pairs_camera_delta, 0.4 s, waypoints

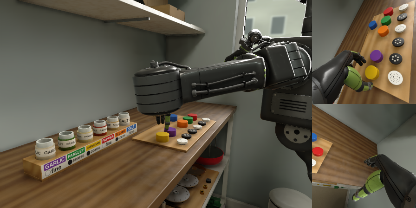R 425 -172 1236, -1 98 21, -70 -16 69, 96, tips 15 -12 123, 21 106 124, 4 106 125, -13 107 122, -28 104 102. L 30 77 857, -2 98 20, 26 20 -94, 62, tips 15 -8 124, 24 -85 125, 6 -85 126, -10 -40 66, -21 -39 59. Base. Camera 333, 2 -98 -21

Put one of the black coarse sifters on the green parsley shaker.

R: position x=+0 y=+1 z=+1 | L: position x=+80 y=+15 z=+32 rotation rx=-0.2 ry=+4.6 rz=+1.1 thumb thumb_x=+0 thumb_y=+1 thumb_z=+0 index index_x=+0 index_y=-1 index_z=+0 middle middle_x=+0 middle_y=+0 middle_z=+0 ring ring_x=+0 ring_y=+0 ring_z=-1 little little_x=+0 little_y=+0 little_z=+0 | base forward=+0 left=+0 turn_left=+0.0
